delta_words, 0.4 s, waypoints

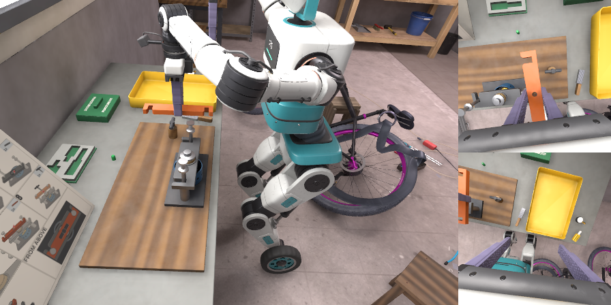R -39 334 1060, 0 100 0, -6 0 100, 128. L -123 472 744, 0 100 0, -4 0 100, 36. Base. Camera 656, 4 65 76, 100 -7 0

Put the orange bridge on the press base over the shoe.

R right 0 L right 19 up 35 near 22 ccw 29 close 11 B500500500
